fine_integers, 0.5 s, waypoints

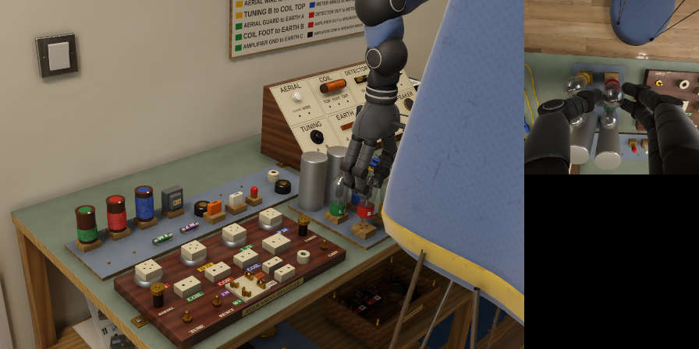R 455 -236 130, 0 0 -100, 0 100 0, 29, tips 0 -27 176, 15 26 178, -15 25 178. Base. Camera -166 665 670, 65 -62 -44, -68 -73 4
45505,-23606,13026,-62,-31377,-6,2944,0,-2675,17619,1517,2577,17798,-1517,2460,17765,0,0,0

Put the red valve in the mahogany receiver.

48463,-13951,17132,-41,-31375,0,1280,0,1034,15813,1517,-419,16599,-1517,-439,16564,3,-2,-3
